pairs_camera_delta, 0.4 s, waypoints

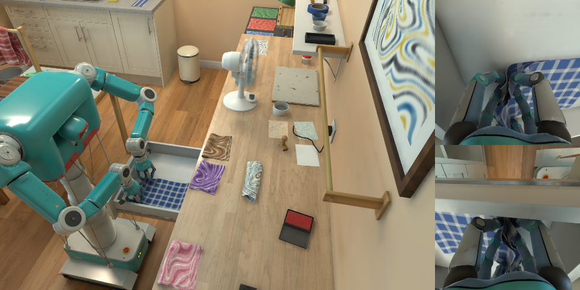R -384 259 1497, 19 68 71, -54 -53 65, 17, tips 0 -16 123, 15 0 122, 0 15 122, -15 0 123. L -357 169 1597, 15 79 59, 84 -42 35, 18, tips 0 16 123, 14 0 122, 0 -15 122, -16 0 123. Base. Camera 2011, -1 -73 -69

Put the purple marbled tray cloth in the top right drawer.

R: position x=-8 y=-1 z=+1 rotation rx=+0.6 ry=-1.6 rz=+1.8 grip=+14 thumb thumb_x=+0 thumb_y=-7 thumb_z=+1 index index_x=+8 index_y=+0 index_z=+1 middle middle_x=+0 middle_y=+8 middle_z=+1 ring ring_x=-8 ring_y=+0 ring_z=+1 | L: position x=-8 y=-1 z=+1 rotation rx=+0.4 ry=-1.9 rz=+1.4 grip=+14 thumb thumb_x=+0 thumb_y=+6 thumb_z=+0 index index_x=+8 index_y=+0 index_z=+1 middle middle_x=+0 middle_y=-8 middle_z=+1 ring ring_x=-7 ring_y=+0 ring_z=+0 | base forward=+0 left=+0 turn_left=-0.1
